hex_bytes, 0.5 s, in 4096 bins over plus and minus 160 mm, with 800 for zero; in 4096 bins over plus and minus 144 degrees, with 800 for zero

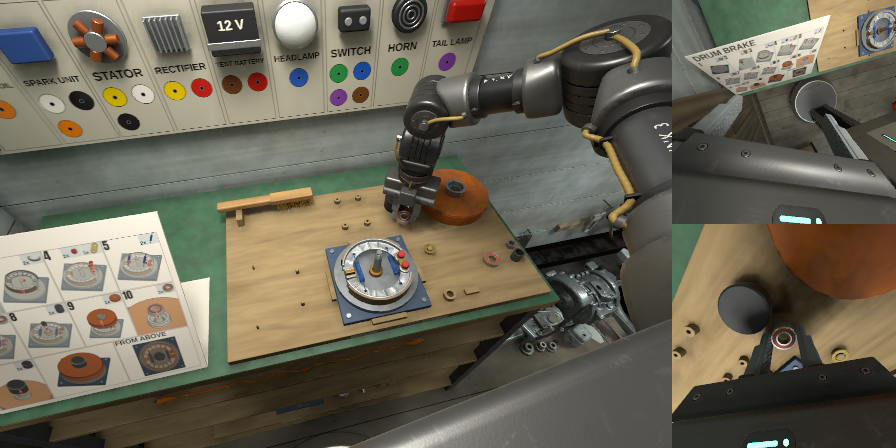R 162 584 511, 1 100 1, 93 0 -38, 33. L -426 133 123, 9 97 20, 96 -4 -26, 110. Base. Head -18 50. Camera 629, 0 77 64, 100 0 0

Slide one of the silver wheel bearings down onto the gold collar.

4EC7A44CD7FF7FD87BFCF800800800800800800000800800800800800
